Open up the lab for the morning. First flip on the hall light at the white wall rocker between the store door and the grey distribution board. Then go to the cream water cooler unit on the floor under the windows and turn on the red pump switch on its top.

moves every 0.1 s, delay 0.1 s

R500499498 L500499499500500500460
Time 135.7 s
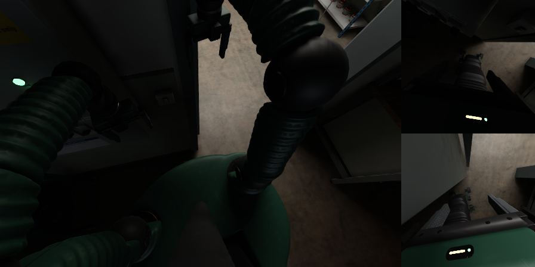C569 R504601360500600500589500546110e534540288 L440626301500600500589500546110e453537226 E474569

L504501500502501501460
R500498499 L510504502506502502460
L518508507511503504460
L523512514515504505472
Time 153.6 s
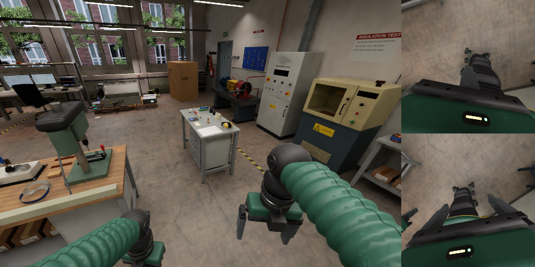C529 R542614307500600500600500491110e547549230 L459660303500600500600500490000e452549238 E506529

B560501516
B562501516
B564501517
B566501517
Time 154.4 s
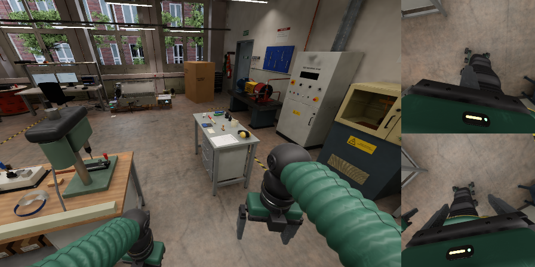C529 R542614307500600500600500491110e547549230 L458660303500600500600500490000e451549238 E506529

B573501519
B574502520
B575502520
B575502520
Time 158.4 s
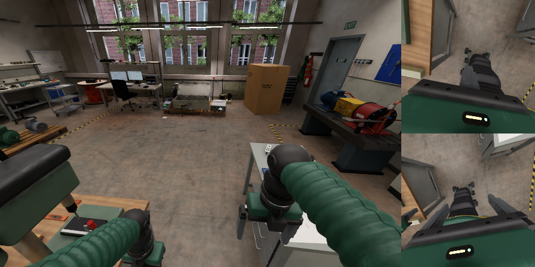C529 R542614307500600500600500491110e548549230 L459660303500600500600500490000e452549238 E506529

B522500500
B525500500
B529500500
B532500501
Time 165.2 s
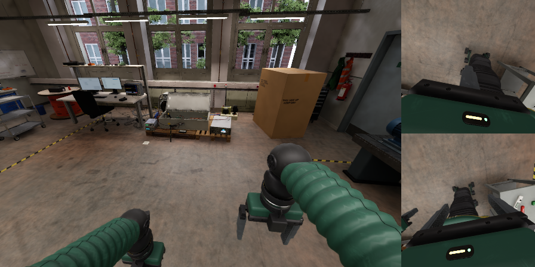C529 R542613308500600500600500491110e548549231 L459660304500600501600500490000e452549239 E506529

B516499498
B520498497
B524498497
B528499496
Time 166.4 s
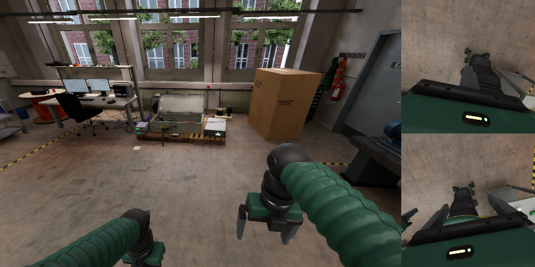C529 R542614307500600500600500491110e548549230 L459660303500600500600500490000e452549238 E506529

B557497492
B560496492
B562496492
B564496492
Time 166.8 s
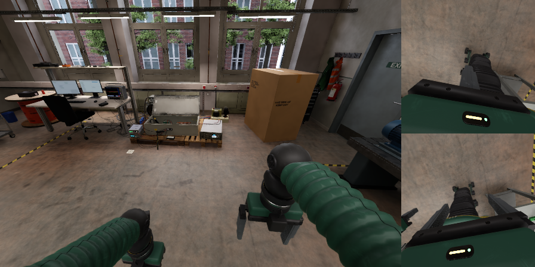C529 R542614307500600500600500491110e548549230 L459660303500600500600500490000e452549238 E506529

B566495491
B568495490
B569495490
B571495491
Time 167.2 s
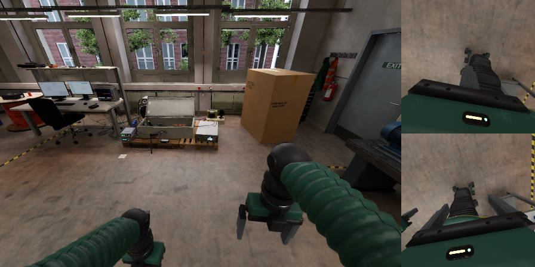C529 R542614307500600500600500491110e548549230 L459660303500600500600500490000e452549238 E506529

B572495491
B573495490
B574495490
B575495490
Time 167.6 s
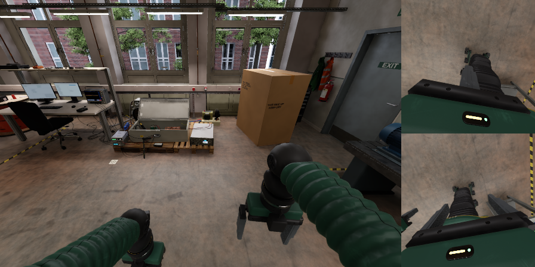C529 R542614307500600500600500491110e548549230 L459660303500600500600500490000e452549238 E506529

B575495489
B575495489
B575495490
B575495490
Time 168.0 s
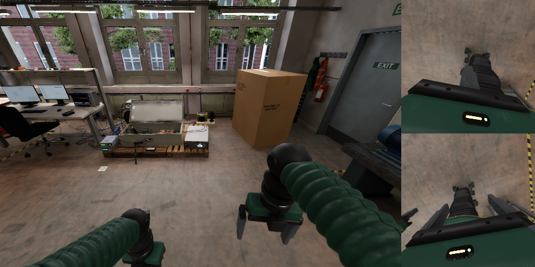C529 R542614307500600500600500491110e548549229 L459660303500600500600500490000e452549238 E506529

B575495490
B574495490
B573495490
B572495490
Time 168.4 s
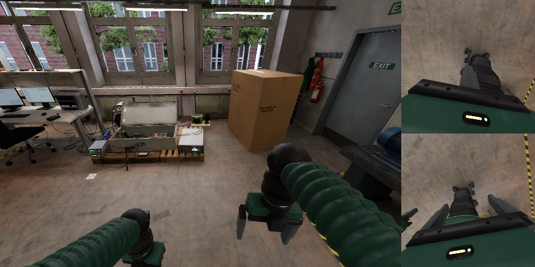C529 R542614307500600500600500491110e548549229 L459660303500600500600500490000e452549237 E506529

B570495491
B569496491
B567496491
B566496491
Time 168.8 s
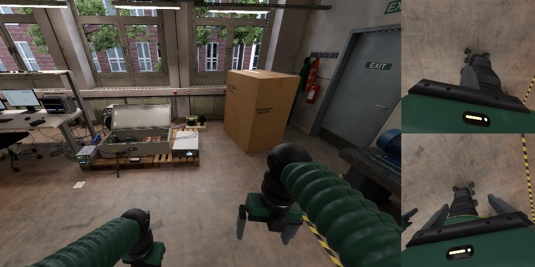C529 R542614307500600500600500491110e547549229 L459660303500600500600500490000e452549237 E506529

B563495491
B561496491
B559496492
B557496493
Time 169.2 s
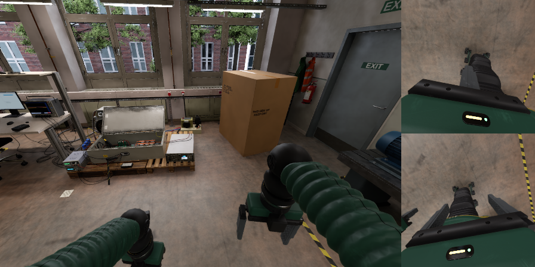C529 R542614307500600500600500491110e548549229 L459660303500600500600500490000e452549237 E506529

B553496493
B550497493
B547497493
B545497494
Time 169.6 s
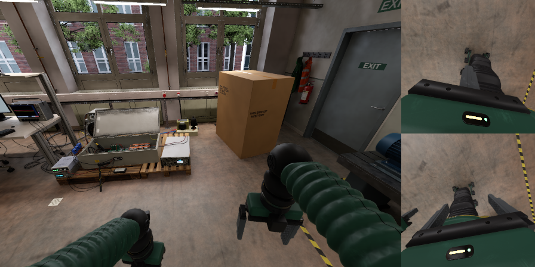C529 R542614307500600500600500491110e547549229 L459660303500600500600500490000e452549237 E506529

B541498495
B537498495
B534498495
B531498496
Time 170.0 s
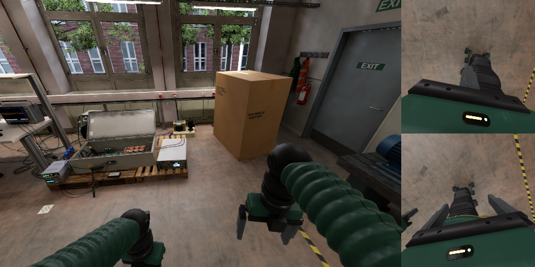C529 R542614307500600500600500491110e548549229 L459660303500600500600500490000e452549237 E506529

B527498496
B523498497
B519499497
B515499498
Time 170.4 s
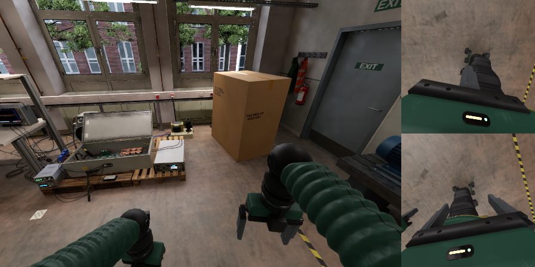C529 R542614307500600500600500491110e547549229 L458660303500600500600500490000e451549237 E506529

B511499499
B507500499
hold
B502500500
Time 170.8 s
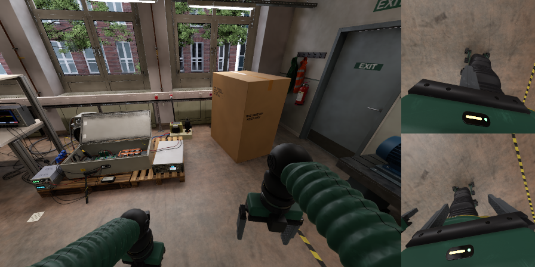C529 R542614307500600500600500491110e547549229 L458660303500600500600500490000e451549237 E506529

B505499501
B509498502
B513498502
B518497503
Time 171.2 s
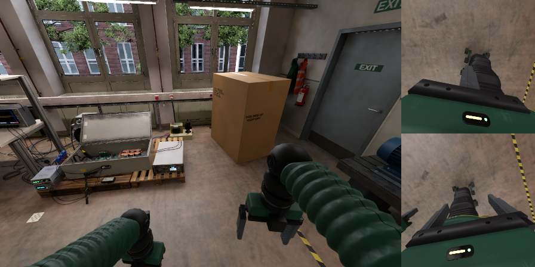C529 R542613308500600500600500491110e548549231 L459660304500600501600500490000e452549239 E506529

B522497503
B526496504
B530495505
B534495506
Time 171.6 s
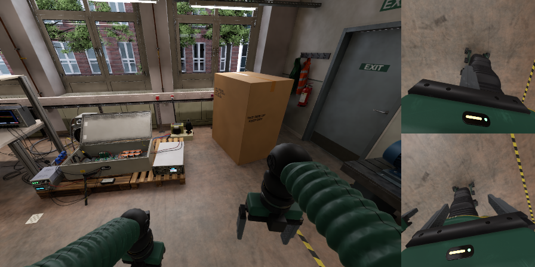C529 R542614308500600500600500491110e548549230 L459660303500600500600500490000e452549238 E506529

B537495506
B541494506
B545493507
B548493508
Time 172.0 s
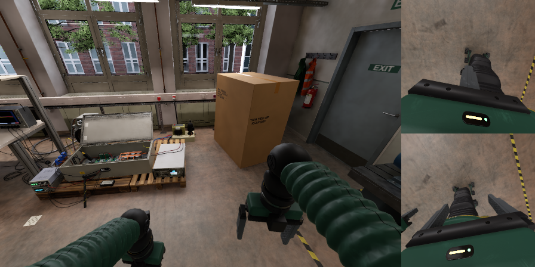C529 R542614307500600500600500491110e548549230 L459660303500600500600500490000e452549238 E506529

B551492508
B554492509
B557492509
B559491509
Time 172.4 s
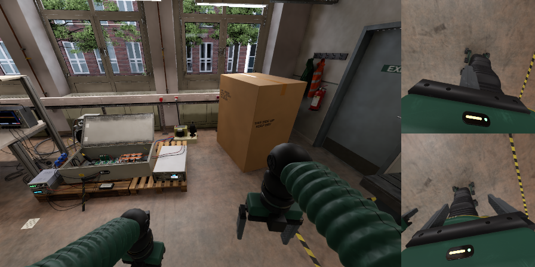C529 R542614307500600500600500491110e547549230 L459660303500600500600500490000e452549238 E506529

B562490510
B565490511
B567491511
B568490511
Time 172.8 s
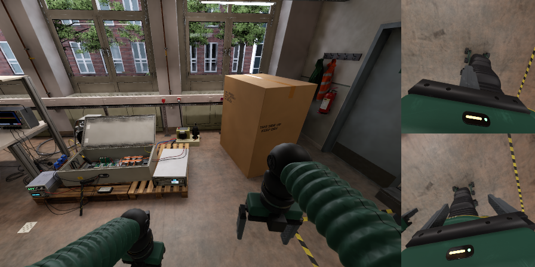C529 R542614307500600500600500491110e547549230 L459660303500600500600500490000e451549238 E506529

B569490511
B571490511
B572490512
B573489512
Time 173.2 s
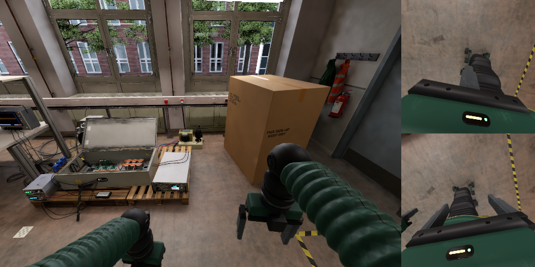C529 R542614307500600500600500491110e547549230 L459660303500600500600500490000e452549238 E506529

B574489512
B574489512
B574489512
B574489512
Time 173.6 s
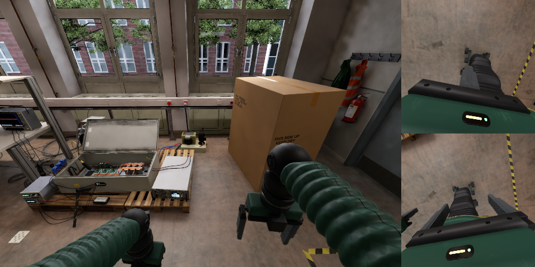C529 R542614307500600500600500491110e547549229 L459660303500600500600500490000e451549238 E506529

B574489512
B574489512
B573490511
B572490511
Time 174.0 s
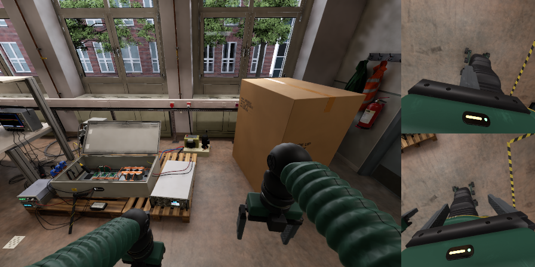C529 R542614307500600500600500491110e547549229 L458660303500600500600500490000e451549238 E506529

B570490511
B569490511
B567490511
B565490511
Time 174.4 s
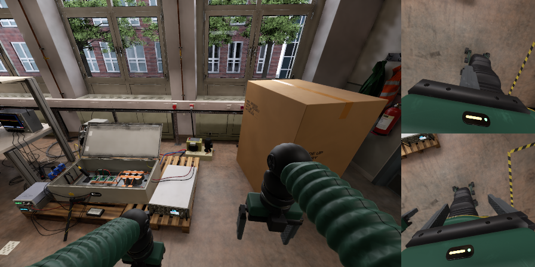C529 R542614307500600500600500491110e547549229 L459660303500600500600500490000e451549237 E506529

B563490510
B561491510
B558492510
B555492509
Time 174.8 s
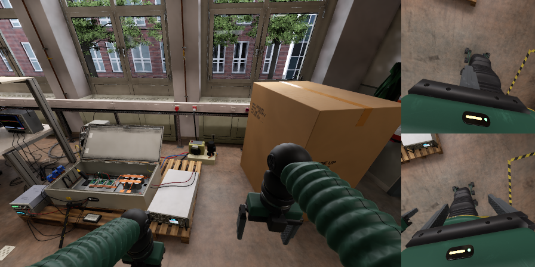C529 R542614307500600500600500491110e547549229 L458660303500600500600500490000e451549237 E506529

B552492508
B550493508
B546493507
B543493507
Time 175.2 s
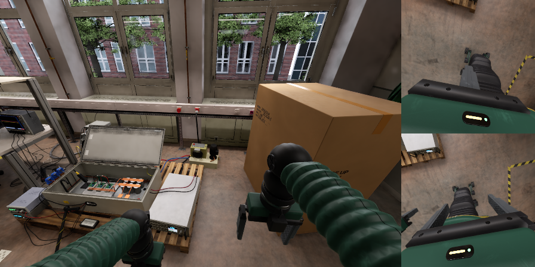C529 R542614307500600500600500491110e547549229 L459660303500600500600500490000e451549237 E506529

B539494506
B535495506
B531495505
B528496505
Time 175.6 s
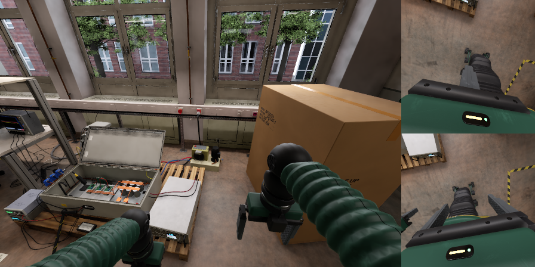C529 R542614307500600500600500491110e547549229 L458660303500600500600500490000e451549237 E506529

B524497504
B520497503
B516497502
B511498502
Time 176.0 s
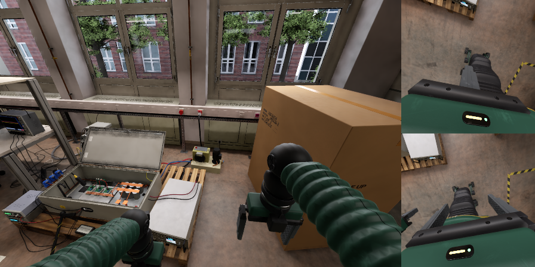C529 R542614307500600500600500491110e548549229 L459660303500600500600500490000e452549237 E506529

B507499501
hold
hold
hold
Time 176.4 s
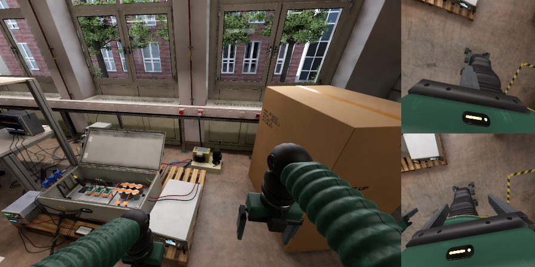C529 R542614307500600500600500491110e547549229 L458660303500600500600500490000e451549237 E506529

hold
hold
hold
hold
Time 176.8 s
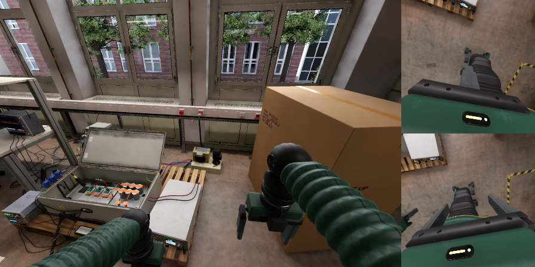C529 R542614307500600500600500491110e548549229 L459660303500600500600500490000e452549238 E506529

hold
hold
B501500500
B506499500
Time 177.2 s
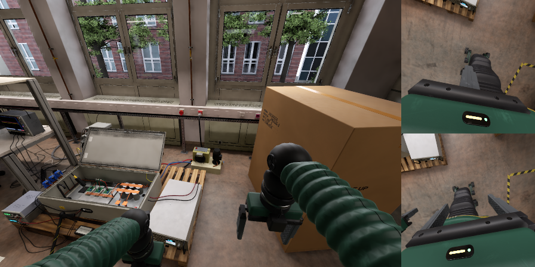C529 R542614307500600500600500491110e548549230 L459660303500600500600500490000e452549238 E506529

B514497499
B523496498
B530494498
B537493498
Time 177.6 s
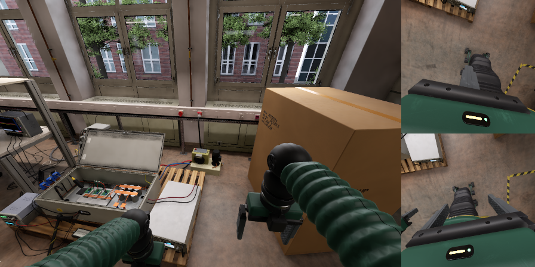C529 R542613308500600500600500491110e548549231 L459660304500600501600500490000e452549239 E506529

B544492497
B550491496
B555490496
B560489496
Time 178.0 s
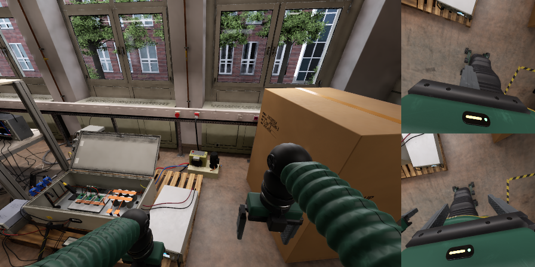C529 R542613308500600500600500491110e548549230 L459660304500600501600500490000e452549239 E506529

B563488496
B566487496
B568487496
B569487495
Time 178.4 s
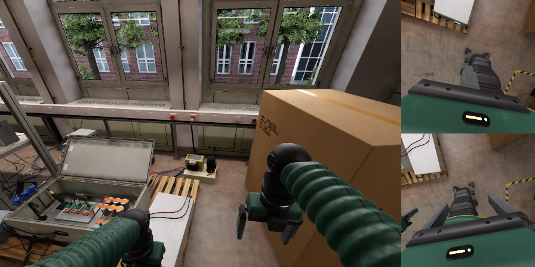C529 R542614307500600500600500491110e548549230 L459660303500600500600500490000e452549238 E506529

B569487495
B569487496
B567488496
B564488496
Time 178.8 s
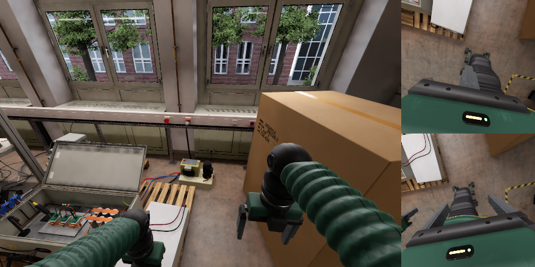C529 R542614307500600500600500491110e547549229 L459660303500600500600500490000e452549237 E506529

B560489496
B556489496
B551490496
B546491497
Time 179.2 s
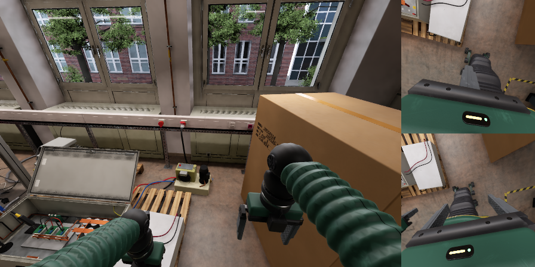C529 R542614307500600500600500491110e547549228 L459660303500600500600500490000e451549237 E506529

B539493497
B532494498
B524496499
B517497499
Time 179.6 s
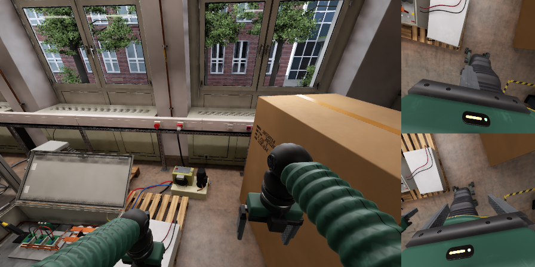C529 R542614307500600499600500491110e547549228 L458660302500600500600500490000e451549236 E506529

B509499499
hold
B503500500
B508500500
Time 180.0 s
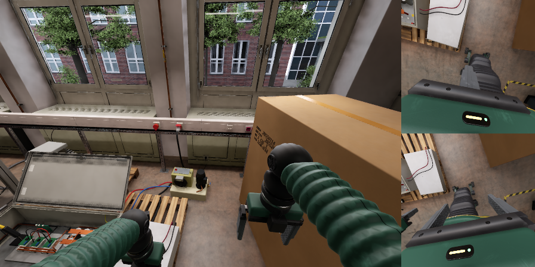C529 R542614307500600500600500491110e547549229 L459660303500600500600500490000e451549238 E506529

B512500500
B516500500
B521500500
B526501500
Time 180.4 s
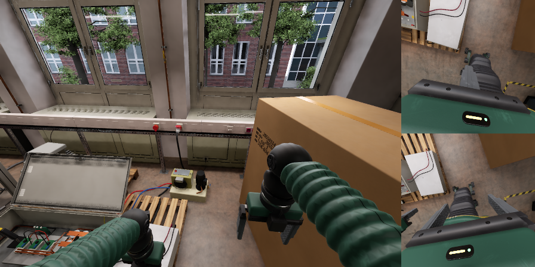C529 R542614307500600500600500491110e547549228 L459660303500600500600500490000e452549237 E506529

B529501500
B533501500
B536500500
B540501500
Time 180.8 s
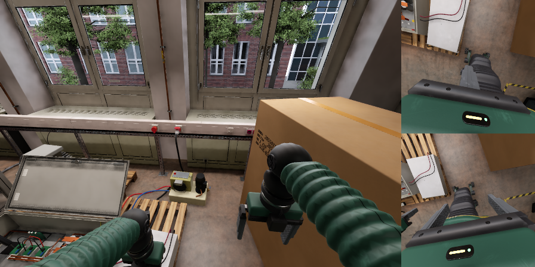C529 R542614308500600500600500491110e548549230 L459660303500600500600500490000e452549238 E506529

B544501500
B548501500
B550501500
B553501500
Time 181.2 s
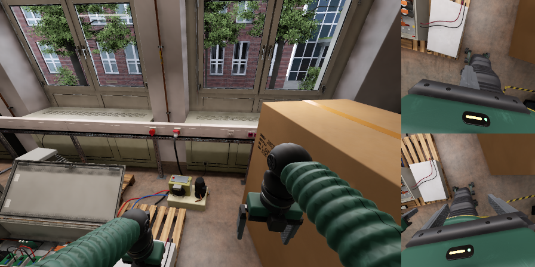C529 R542614307500600500600500491110e548549230 L459660303500600500600500490000e452549238 E506529

B556501500
B560501500
B562501499
B564501499
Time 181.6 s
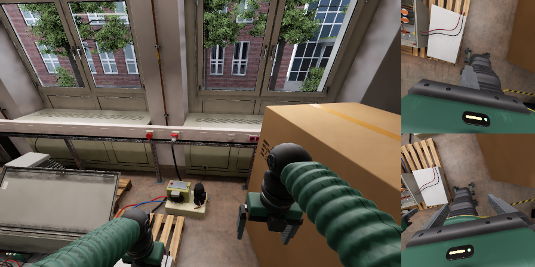C529 R542614307500600500600500491110e548549230 L459660303500600500600500490000e452549238 E506529

B566502500
B568502500
B570502500
B571501500
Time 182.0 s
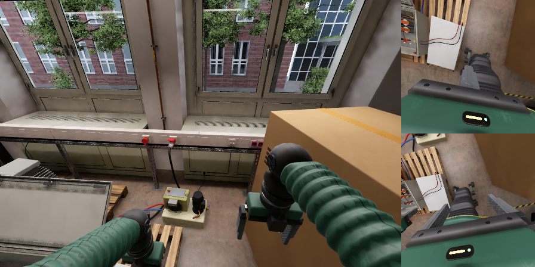C529 R542614307500600500600500491110e548549230 L459660303500600500600500490000e452549238 E506529

B572501500
B574501500
B575502500
B575502500
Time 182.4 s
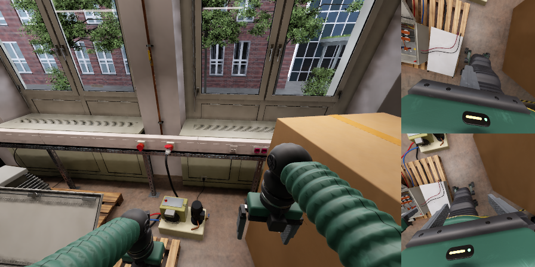C529 R542614307500600500600500491110e547549230 L459660303500600500600500490000e452549238 E506529

B575502500
B575501499
B575501499
B574502500
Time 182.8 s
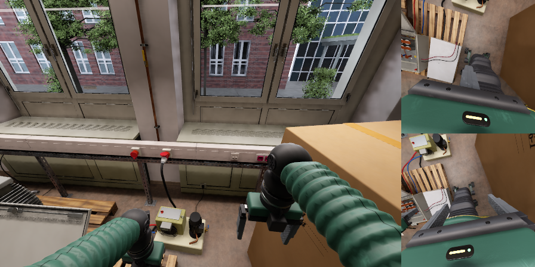C529 R542614307500600500600500491110e548549229 L459660303500600500600500490000e452549238 E506529

B573502500
B573502500
B572501500
B570501500
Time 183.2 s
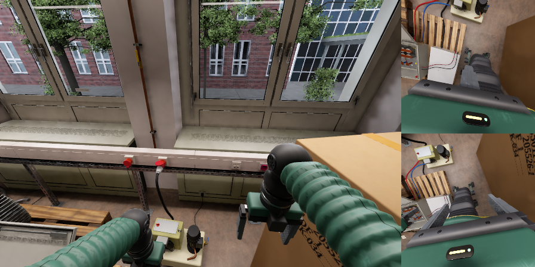C529 R542614307500600500600500491110e548549229 L459660303500600500600500490000e452549238 E506529

B568501500
B567502500
B565502500
B562501500
